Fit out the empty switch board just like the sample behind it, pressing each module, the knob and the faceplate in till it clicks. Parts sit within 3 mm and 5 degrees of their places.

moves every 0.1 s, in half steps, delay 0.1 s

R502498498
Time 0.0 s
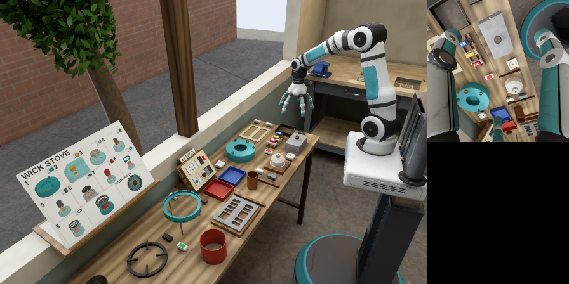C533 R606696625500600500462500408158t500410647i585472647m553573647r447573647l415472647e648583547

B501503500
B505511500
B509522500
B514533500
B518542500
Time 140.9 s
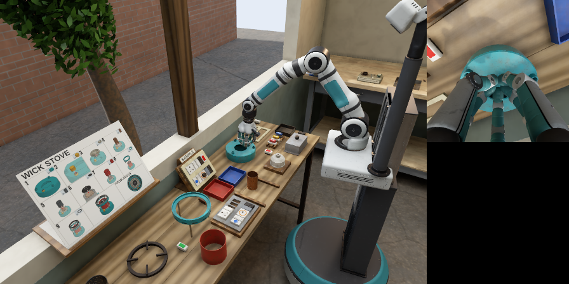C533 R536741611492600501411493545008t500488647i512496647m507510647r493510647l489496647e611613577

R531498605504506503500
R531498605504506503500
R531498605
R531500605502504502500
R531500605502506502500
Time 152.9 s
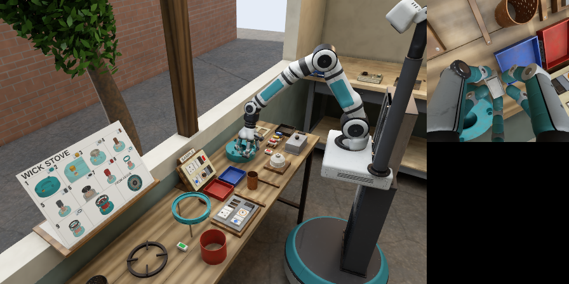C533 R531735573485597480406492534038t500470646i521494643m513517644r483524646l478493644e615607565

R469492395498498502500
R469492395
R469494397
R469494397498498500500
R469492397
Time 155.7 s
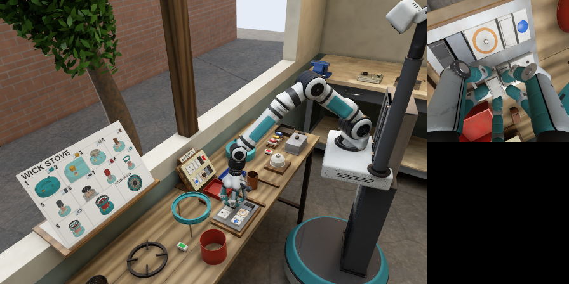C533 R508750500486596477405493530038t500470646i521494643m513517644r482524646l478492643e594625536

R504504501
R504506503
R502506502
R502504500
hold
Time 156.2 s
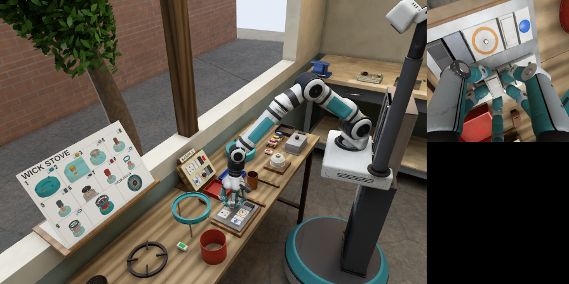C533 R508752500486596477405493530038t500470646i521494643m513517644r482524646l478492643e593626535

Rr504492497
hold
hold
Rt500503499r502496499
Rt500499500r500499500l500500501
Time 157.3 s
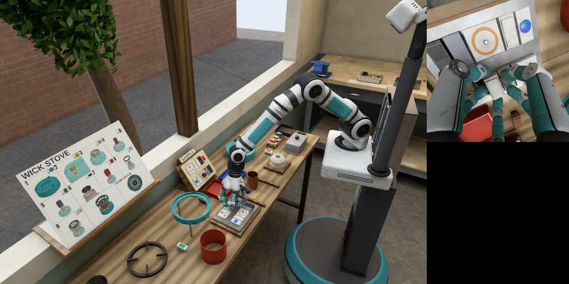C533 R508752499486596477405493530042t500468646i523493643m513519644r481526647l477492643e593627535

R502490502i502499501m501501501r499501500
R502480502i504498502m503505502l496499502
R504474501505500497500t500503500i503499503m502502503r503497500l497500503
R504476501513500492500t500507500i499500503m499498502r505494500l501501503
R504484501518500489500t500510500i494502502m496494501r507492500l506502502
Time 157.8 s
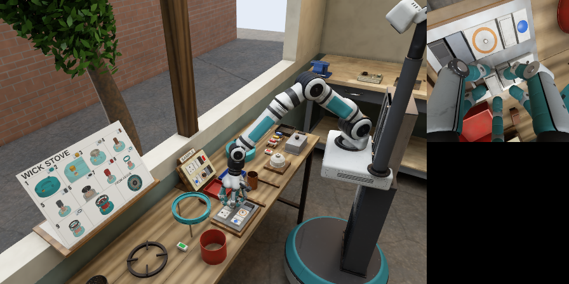C533 R508749500487597478405494530046t500468646i527491645m516523645r480526647l473491645e594625535

R504492503520500487500t500511500i490503501m494491500r507491500l510503501
R503496505520500487500t500511500i489504500m495494500r507490500l511504500
R504496503520500489500t500505500i494502500m497496500r503495500l506502500
R506498503516500490500t500505500i495502499m497497500r503495499l505502499
Rt500503498i494502497m496495497r504495497l506502497
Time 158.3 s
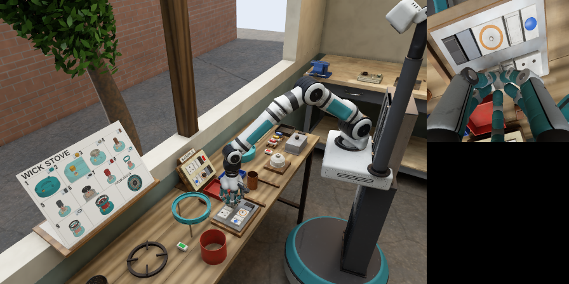C533 R509747501497600495404498529021t500482647i518494647m511515647r489516647l482494647e592629531

R502500500t500501500i498500500m499499500r502498500l502501500
Rt500501500m500499500
Rt500500501
hold
R504502501
R504508501
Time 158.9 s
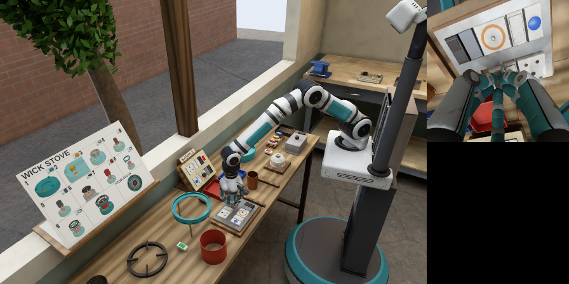C533 R509748501500600500404500530014t500485647i514495647m509512646r491512647l486496647e591631530

R504512503
R502514502
R504520503i500501499
R504524501
R506530503500500498500i501501500r499500500
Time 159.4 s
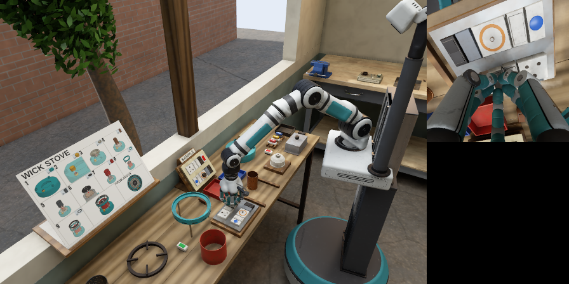C533 R509750501499600500404500530013t500485647i513495646m509512646r492512646l486496647e590632530

R506534501r498502501
R506530503t500497501i502500501m501502501
Rt500497502m502502502r497502502
Ri503499502
R506530503t500496502r497503502
Rt500496503m502503503r496503503
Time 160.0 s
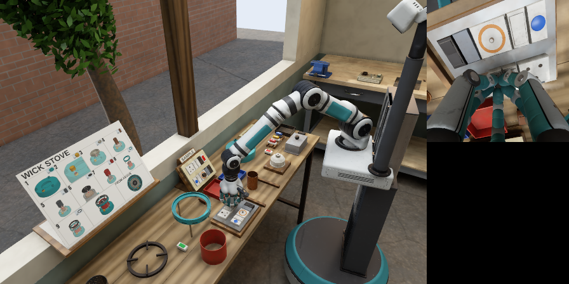C533 R509751501499600499404500529010t500487645i513496645m508511645r493511645l486496647e589633529

R506516503t500492503i507498503m504506503r494506503l497499500
R504492501500500500500i508498503m505507503
R506466503t500489503i510497503m506508503r492508503l496499500
R509440510t500490501i509497501m506508501r494508501l494498500
R522430526498500502500t500493499i507497499m504506499r496506499l492497500
R540432549498502502500t500494499i507497499m505506499r497506499l490496500
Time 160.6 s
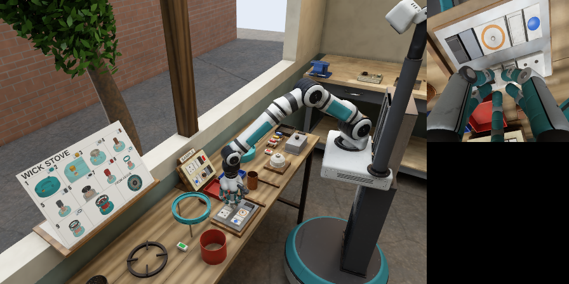C533 R509745501500600499404500529030t500476648i522493648m513518648r486518648l482494647e592629531

R555444570500502502500t500493499i508497499m505507499r496507499l489496500
R565464582500500502500t500493500i508497500m505507500r496507500l490497500
R569482587498502502500t500495500
R568492589498502502500i503499500
R570496589500502502500r499501500
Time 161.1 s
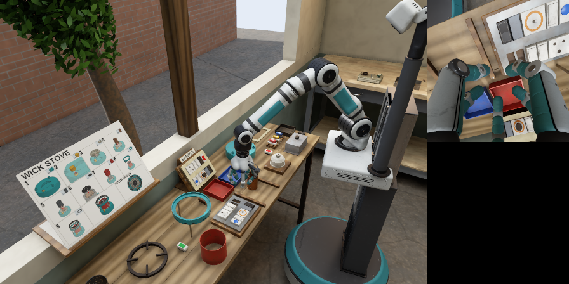C533 R522733518497600498405498530049t500467647i531490647m519527647r481526647l469490647e607612542

R570498589499502504500
R570498589
R570498589500500502500
R570498589499502504500
R570498589497502504500
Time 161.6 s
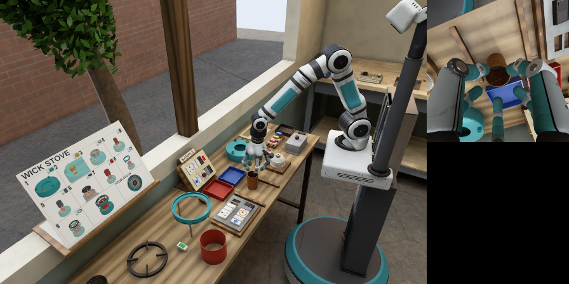C533 R542733545494600496405496531053t500466647i533489647m520528647r480528647l467489647e623603552

R570498589
R568500589500502502500
R568500589499502504500
R570498589499502504500
R570498589499502504500
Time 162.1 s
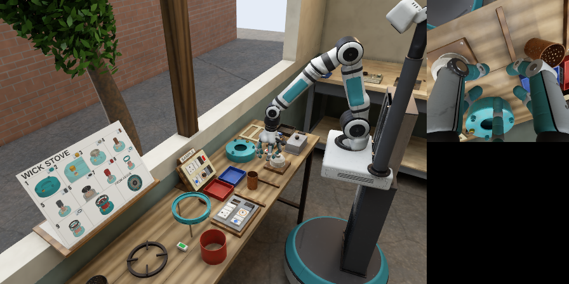C533 R561733569490599493406493533053t500466647i533489647m520528647r480528647l467489647e637598558

R570500589500502502500
R570500589500502502500
R568498589499502504500
R570498591499502504500
R570500591500502502500
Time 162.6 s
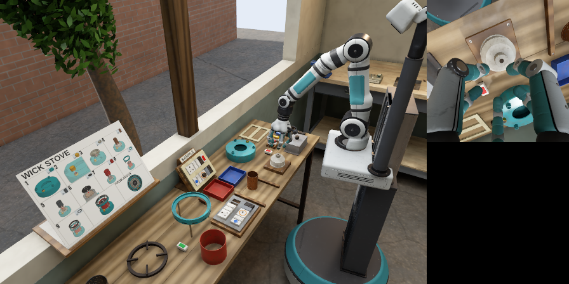C533 R579733594486599491407490535053t500466647i533489647m520528647r480528647l467489647e646597561

R568500591500502502500
R568500591500500502500
R568500591500500502500
R568500591500502502500
R568498591500502502500
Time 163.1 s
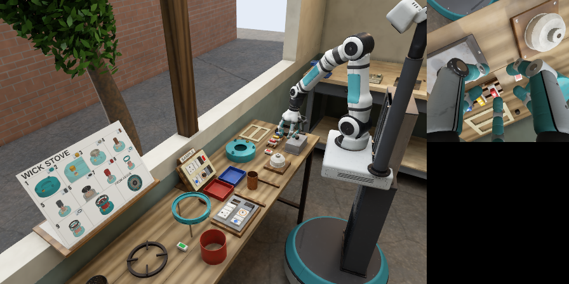C533 R598733618482598490408487536053t500466647i533489647m520528647r480528647l467489647e648597567

R568498591500502502500
R568502591500502502500
R568504589498502502500
R568510589
R566522588500500502500
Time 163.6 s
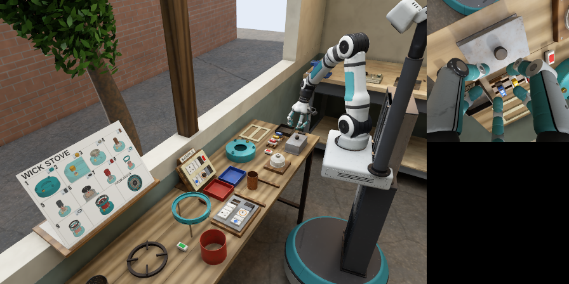C533 R616733643479597488409485538053t500466647i533489647m520528647r480528647l467489647e650600581

R558542577
R549564561500502502500
R532570540
R515564519
R505542505
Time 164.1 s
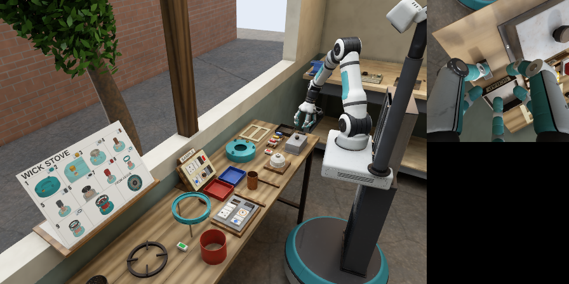C533 R630744661477596487409483539053t500466647i533489647m520528647r480528647l467489647e652610602

R500516500
R498502498
hold
R500498498
hold
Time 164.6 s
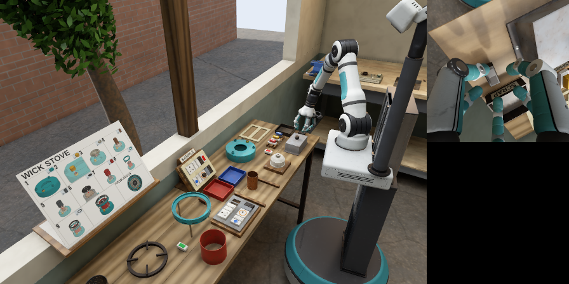C533 R631752663477597488409483539053t500466647i533489647m520528647r480528647l467489647e652613606

hold
R499500496
hold
R500498498
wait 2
R502520498500498502500
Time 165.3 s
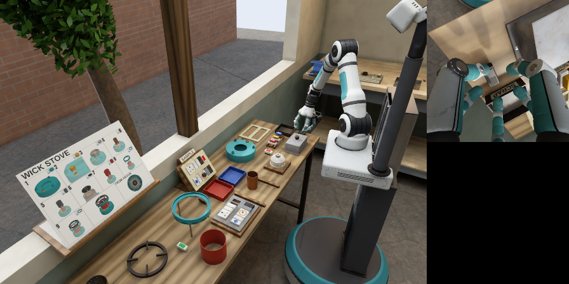C533 R631752662477597488409483539053t500466647i533489647m520528647r480528647l467489647e652613606

R502538498502496502500
R502536498502496500500
R500524498
R500512498
R500502498500500500500
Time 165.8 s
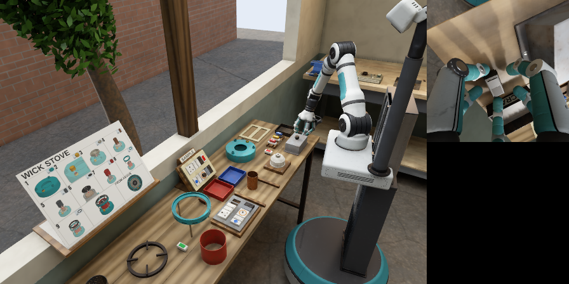C533 R631759662477596488409483537053t500466647i533489647m520528647r480528647l467489647e652617610

hold
Rt500503500i498501500m498498500r501498500l502501500
Rt500505500i495502500m497495500r503495500l505502500
hold
Rt500504498i496501498m497496498r503496498l505501498
Rt500506497i492502496m495493496r505493496l508502496
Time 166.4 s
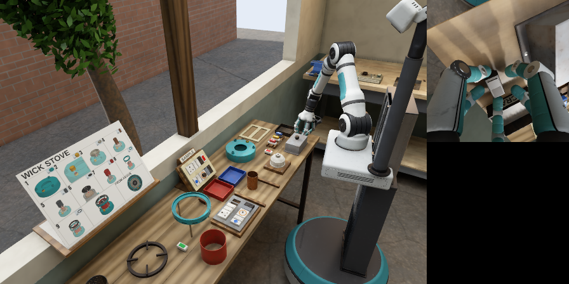C533 R631760662477596488409483537045t500469647i529491647m518524647r482525647l471491647e652617611

Rt500507497i492502497m495493496r506492496l508502497
Ri494502498r504492497
R500494498
R500488498
R500480498
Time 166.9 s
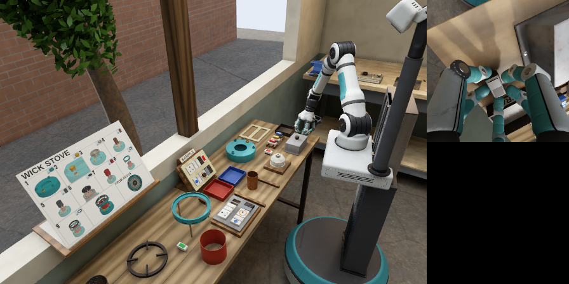C533 R631759662477596488409483537038t500470646i521493643m513517643r484525646l479493644e652617611

R500478498
R500484498
hold
hold
Rr502491497
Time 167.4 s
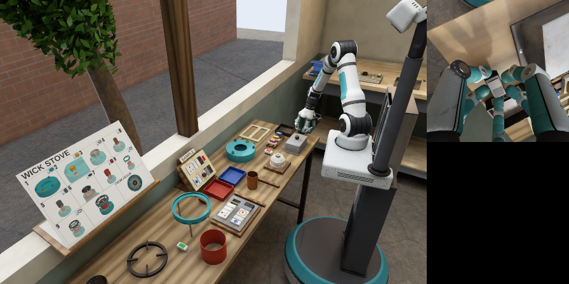C533 R631756662477596488409483537038t500470646i521493643m513517643r484525646l479493644e652615608

R500494498
R500470498
R497442495
R485418479
R472410461
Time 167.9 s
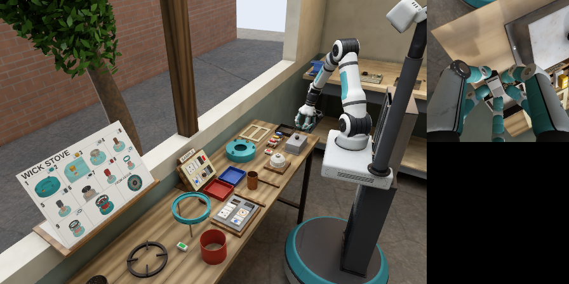C533 R630747662477596488409483537038t500470646i521493643m513517643r483524646l479493644e652612604

R455426440
R444448426498498502500
R437470416
R434486412
R432494411
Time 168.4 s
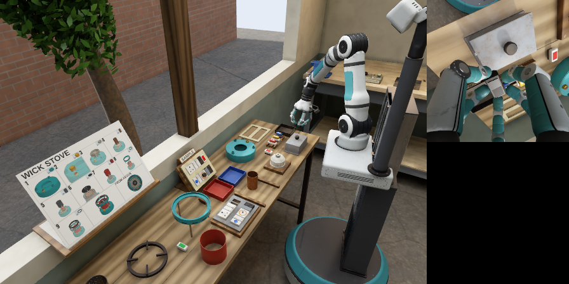C533 R616732643477596487408483536038t500470646i521493643m513517643r483524646l479493644e650601583

R432498411
R434500412500498502500
R434498412
R432498411498498502500
R431500413
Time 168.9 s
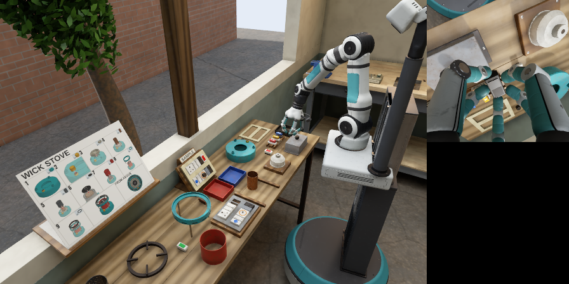C533 R598732618477596487408482535038t500470646i521493643m513517643r483524646l479493644e649597568

R433500414
R433498414500498502500r502491497l501501499
R432498411
R431498413498498502500
R431498413
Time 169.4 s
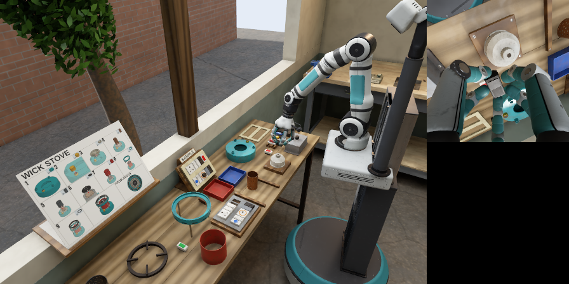C533 R581732596477596487408482534038t500470646i521493643m513517643r482524646l479493643e649596561

R431498413
R431498413498498502500
R431498413
R431500413
R429498413498498502500
